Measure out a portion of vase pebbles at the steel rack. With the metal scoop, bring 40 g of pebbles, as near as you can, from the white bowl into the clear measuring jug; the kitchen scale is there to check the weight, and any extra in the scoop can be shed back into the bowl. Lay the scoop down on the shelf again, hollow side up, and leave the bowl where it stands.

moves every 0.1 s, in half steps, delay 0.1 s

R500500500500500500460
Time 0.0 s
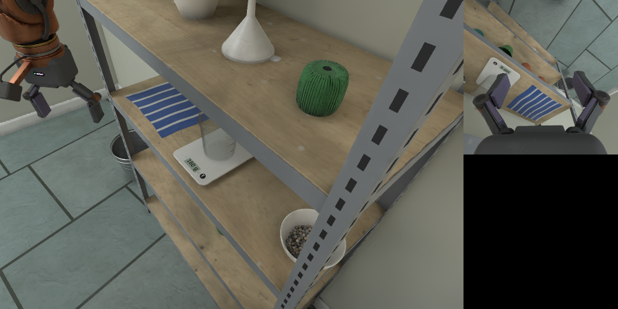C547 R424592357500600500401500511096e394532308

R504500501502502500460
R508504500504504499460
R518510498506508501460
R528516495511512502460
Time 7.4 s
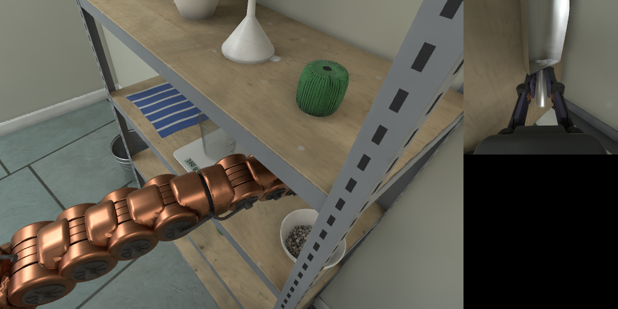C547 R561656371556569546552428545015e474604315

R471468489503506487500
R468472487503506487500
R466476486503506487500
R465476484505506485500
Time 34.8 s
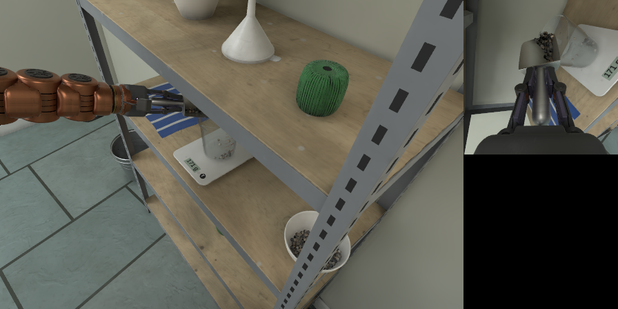C547 R466612398580538547494582443018e374563333

hold
hold
hold
hold
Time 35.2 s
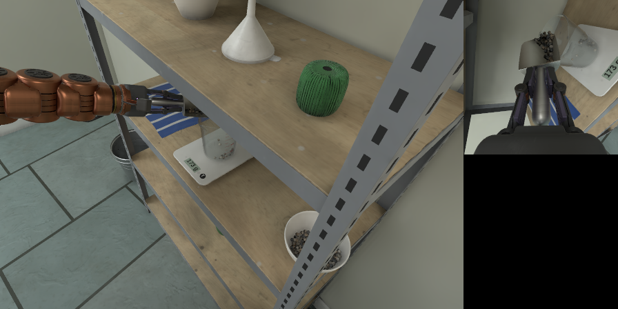C547 R466612398580538547494582443018e374563333

hold
hold
hold
hold
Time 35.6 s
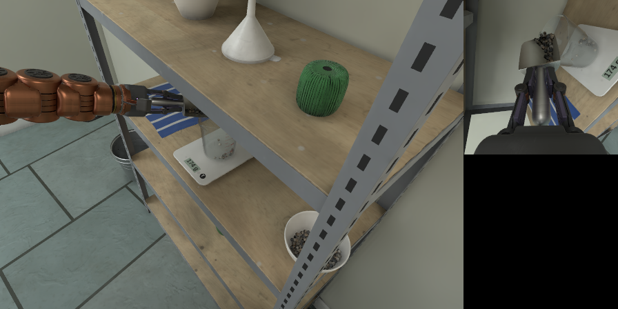C547 R466612398580538547494582443018e374563333

hold
hold
R505492503512504514500
R509486504523508525500
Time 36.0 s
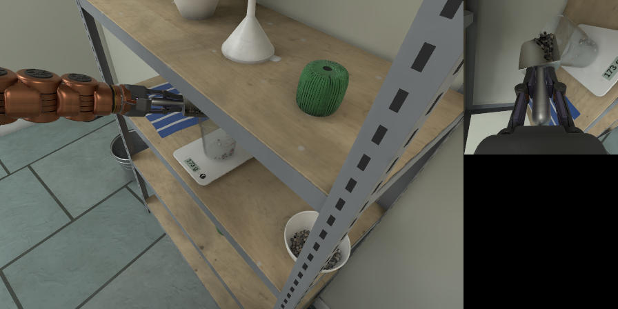C547 R467611398578541547487584448018e376562332

R509486504529510526500
R503490503529510518500
R502494501521506509500
hold
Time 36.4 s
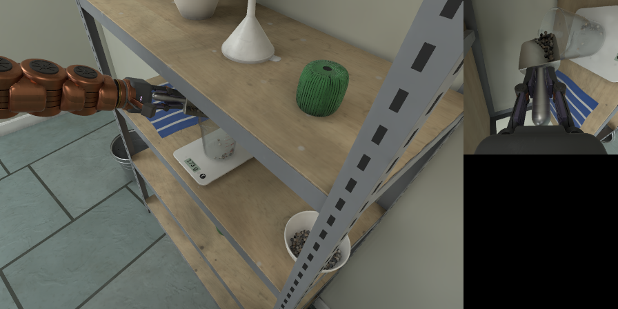C547 R468609399576542550475589463018e380558330

hold
R500498500498500499500
R500500498490498494500
R498504499483494490500
